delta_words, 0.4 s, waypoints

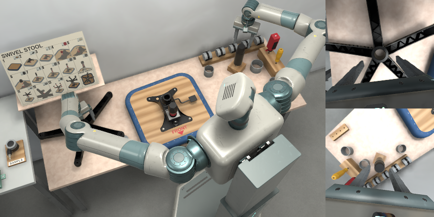R 379 1539 1278, -1 100 0, -90 -1 43, 70. L -500 1693 869, 0 100 0, 81 0 58, 122. Base. Camera 1784, -3 87 49, 100 4 0

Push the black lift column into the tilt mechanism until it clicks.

R down 104 tipaway 0 L right 0 B500500500
